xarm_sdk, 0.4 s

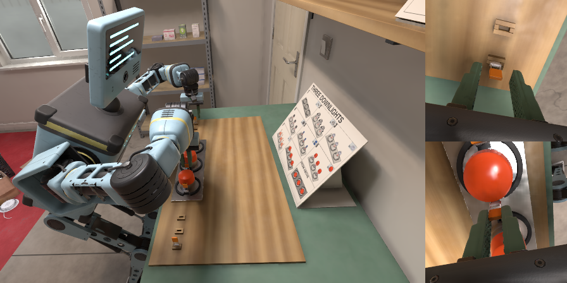R 400 -78 99, -1 -1 -100, -100 0 1, 15. L 387 346 65, -1 0 -100, -100 0 1, 36. Base. Camera 552 -724 643, -6 82 -57, 100 2 -8
right.set_servo_cartesian([399.5, -78.3, 99.1, 179.6, -0.4, -90.2])
right.set_gripper_position(113)
left.set_servo_cartesian([386.8, 345.9, 64.6, 179.5, 0.1, -89.8])
left.set_gripper_position(275)
base.move(0.0, 0.0, 0.0)

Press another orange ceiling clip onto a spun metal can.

right.set_servo_cartesian([398.8, -78.7, 73.0, 179.6, -0.4, -90.1])
right.set_gripper_position(0)
left.set_servo_cartesian([387.0, 346.0, 55.1, 179.5, 0.1, -89.8])
left.set_gripper_position(0)
